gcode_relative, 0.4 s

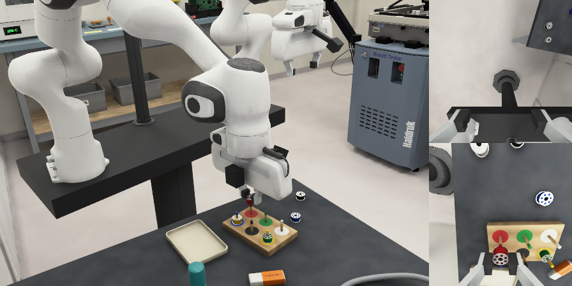R 678 -217 64, 0 0 -100, 100 0 0, 19. L 557 99 256, 0 0 -100, 0 -100 0, 80. Camera 1193 -709 516, -71 56 -42, 64 77 -6

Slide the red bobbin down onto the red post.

T1 G91 G1 X0.8 Y0.4 Z-18.5 A0.0 B0.0 C0.0 S9.1
T2 G91 G1 X0.1 Y0.0 Z0.0
